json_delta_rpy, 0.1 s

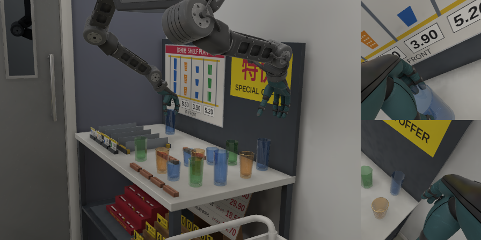R 194 -284 270, -13 20 -97, 99 -2 -14, 96, tips 15 -12 123, 21 106 124, 4 106 125, -13 107 122. L 485 409 140, 0 0 -100, -100 8 0, 45, tips 15 -16 124, 24 -76 126, 6 -77 125, -10 -43 56. Base. Camera -1003 -910 519, 75 63 -20, 65 -76 1

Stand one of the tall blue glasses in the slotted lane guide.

{"left": {"position": {"x": -2.0, "y": 6.9, "z": 6.8}, "rotation": {"roll": 0.0, "pitch": 0.0, "yaw": 1.2}, "grip": 0.31}}
